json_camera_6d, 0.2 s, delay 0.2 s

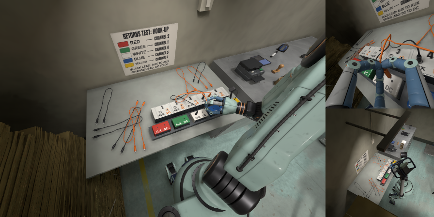R 235 -31 607, -86 -18 48, 46 15 87, 0, tips 0 -2 132, 10 7 133, -8 5 132. Base. Camera 1503, 0 -53 -85
{"arm": {"position": [0.235, -0.031, 0.607], "rotation": [0.235, -0.971, 0.046, 0.459, 0.153, 0.875], "gripper": 0.000, "thumb": [0.000, -0.002, 0.132], "index": [0.010, 0.007, 0.133], "middle": [-0.008, 0.005, 0.132]}, "base": [0.000, 0.000, 0.000]}

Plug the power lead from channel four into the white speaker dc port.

{"arm": {"position": [0.236, -0.016, 0.620], "rotation": [0.234, -0.971, 0.046, 0.460, 0.153, 0.874], "gripper": 0.000, "thumb": [0.000, 0.007, 0.125], "index": [-0.002, -0.002, 0.122], "middle": [0.004, -0.003, 0.122]}, "base": [0.000, 0.000, 0.000]}
